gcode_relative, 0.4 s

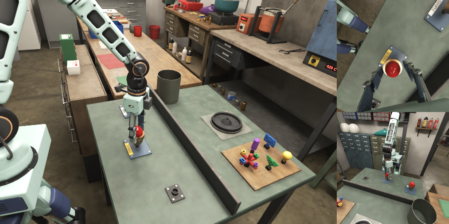R 406 148 86, 0 1 -100, 52 85 1, 69. Base. Camera 316 -476 635, 26 77 -58, 96 -27 8

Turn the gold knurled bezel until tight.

G91 G1 X-0.1 Y0.1 Z0.1 A-0.3 B-0.4 C47.4 S69.0
